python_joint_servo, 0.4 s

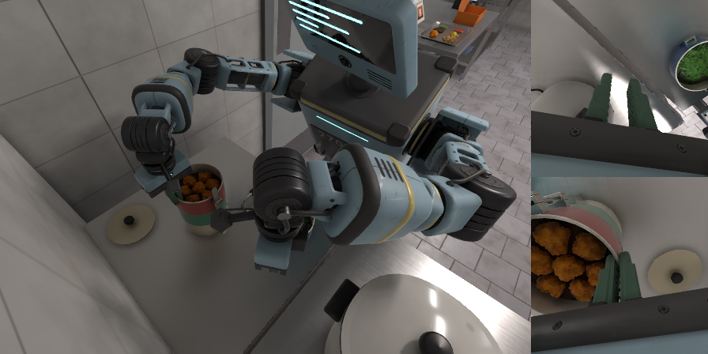R joints 141 24 -105 65 -69 94 -50, 619 -190 170, -1 1 -100, 100 -1 -1, 4. L joints 143 16 -92 59 107 -105 -15, 600 126 253, 1 0 -100, -86 -50 -1, 20. Torso joints 379. Base. Camera 762 252 713, -48 -45 -75, -68 74 0
right.servo_j([2.458, 0.420, -1.833, 1.131, -1.202, 1.632, -0.879])
right.gripper.move(0.004)
left.servo_j([2.492, 0.273, -1.608, 1.026, 1.870, -1.835, -0.259])
left.gripper.move(0.020)
torso.move(0.379)
base.move(0.000, 0.000, 0.000)

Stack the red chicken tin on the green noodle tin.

right.servo_j([2.456, 0.425, -1.835, 1.142, -1.204, 1.627, -0.875])
right.gripper.move(0.020)
